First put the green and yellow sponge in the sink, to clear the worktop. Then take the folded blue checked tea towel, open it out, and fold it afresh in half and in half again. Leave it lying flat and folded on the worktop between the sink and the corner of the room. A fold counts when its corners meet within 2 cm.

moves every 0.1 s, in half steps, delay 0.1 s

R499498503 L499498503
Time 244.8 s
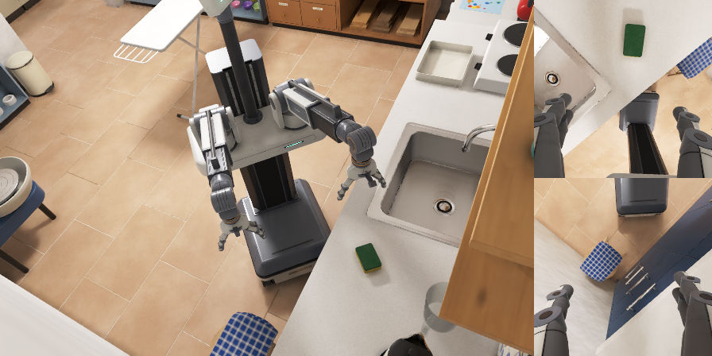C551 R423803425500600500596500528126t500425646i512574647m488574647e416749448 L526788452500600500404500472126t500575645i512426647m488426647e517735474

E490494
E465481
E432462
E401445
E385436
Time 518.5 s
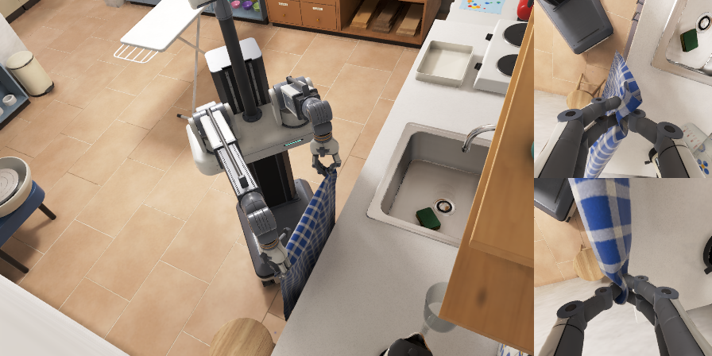C551 R460796389508598482580483442000t500490645i512505648m488506647e446742423 L504782470503599488597494475000t500503644i512490645m488492646e498732498

R568486471474492489500 L569484467
R568484471474492489500 L569482467503500499500
R566480470475494487500 L568478469503500499500
R565478472474494484500 L566474470503500497500
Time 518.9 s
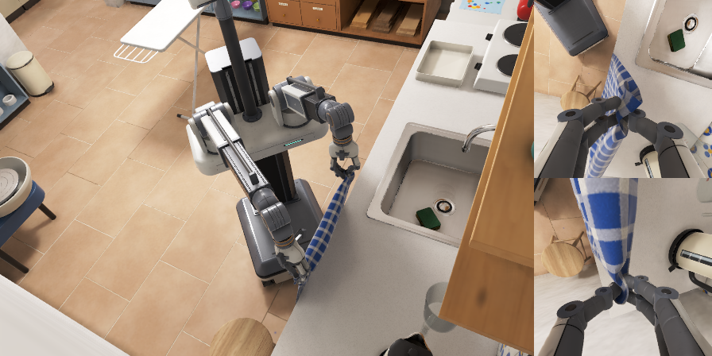C551 R472794383515594468581470450000t500490645i512505648m488506647e452742424 L517779464503599490596494474000t500503644i512490645m488492646e507730491

R560474474474500480500 L561470470500500496500
R554472476476504476500 L558468473496502494500
R552468477475506472500 L555464474492502494500
R552468477475506472500 L554462476492502494500
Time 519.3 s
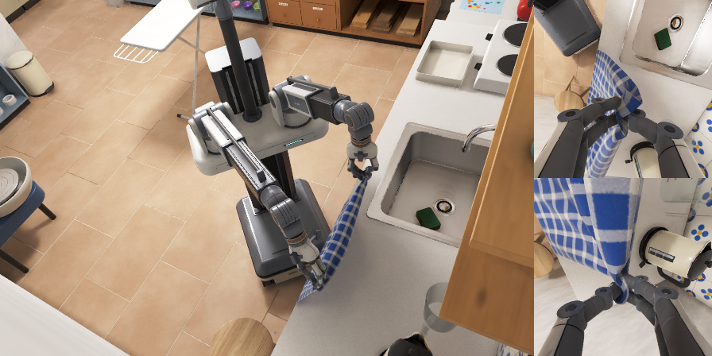C551 R486789377527584453576451457000t500490645i512505648m488506647e457743427 L530774457505599490596492474000t500503644i512490645m488492646e517724484

R551466479475506472500 L555460474492502494500
R552466477475506472500 L555460474494504493500
R552466477475506472500 L555460474494504493500
R552468477476506470500 L554460476493502492500
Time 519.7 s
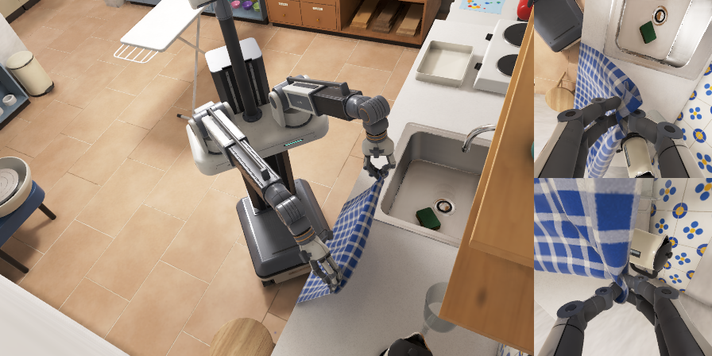C551 R498782371541566437560428465000t500490645i512505648m488506648e461747430 L544766450509598485595487472000t500503644i512490645m488492646e528716479

R552466477476506470500 L554460476492502494500
R552466477475506472500 L553462475492502494500
R548470480478506475500 L550464476494502495500
R543474482480506476500 L544468480494502493500
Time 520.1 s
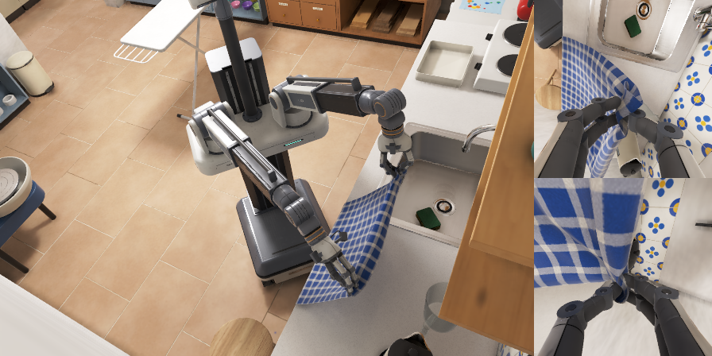C551 R508776366549548427544414474000t500490645i512505648m488507648e465751431 L554759445512597480594482471000t500503644i512490645m488492646e535711476

R533476486484504482500 L535472485495502496500
R524482491489502486500 L524480491497502497500
R511490494493502492500 L511488496
R503494499
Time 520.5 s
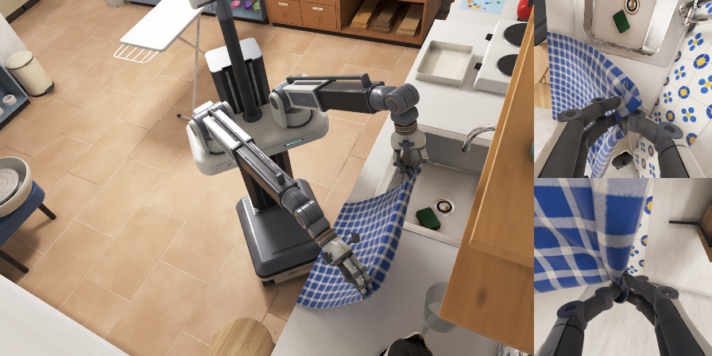C551 R516771362552533421532407482000t500490645i512505648m488507648e470754431 L562754441515596478593479470000t500503644i512490645m488492646e540707474

L497496501498500499500
R497496503
hold
hold
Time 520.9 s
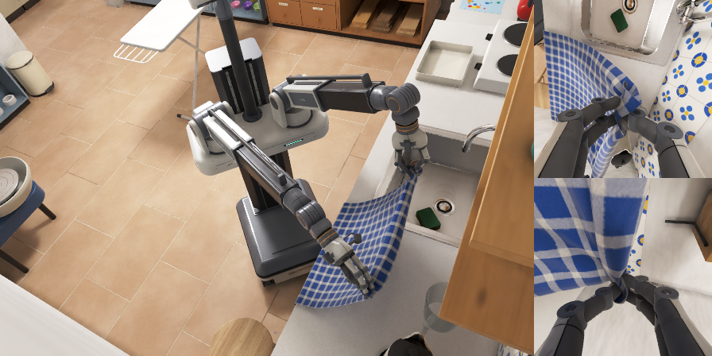C551 R517771362552531420530406483000t500490645i512505648m488507648e470755431 L562754441515596477593478470000t500503644i512490645m488492646e541707474

hold
R499510502 L502512501
R501526503 L508530497502500501500
R504546506501498503500 L512552492504502502500
